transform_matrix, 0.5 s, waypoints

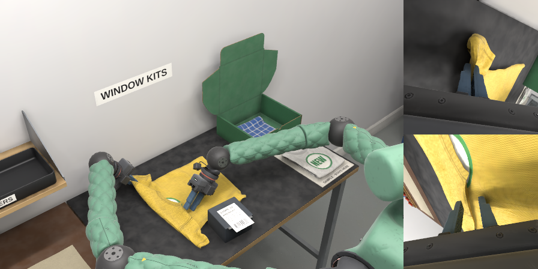R 754 145 28, -1 67 -74, 1 -74 -67, 29. L 1000 236 32, 7 -59 -80, -4 -81 59, 3. Base. Camera -201 833 1223, 63 -50 -59, -63 -78 -2
right matrix: 1.000 0.012 -0.013 0.754 0.018 -0.742 0.670 0.145 -0.002 -0.670 -0.742 0.028; gripper: 0.029
left matrix: 0.997 -0.037 0.073 1.000 0.013 -0.808 -0.589 0.236 0.081 0.588 -0.805 0.032; gripper: 0.003
base: 0.000 0.000 0.000

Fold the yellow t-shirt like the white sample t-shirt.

right matrix: 1.000 0.012 -0.013 0.754 0.018 -0.743 0.670 0.149 -0.002 -0.670 -0.743 0.030
left matrix: 0.997 -0.038 0.073 1.000 0.013 -0.807 -0.591 0.236 0.081 0.590 -0.804 0.032; gripper: 0.000
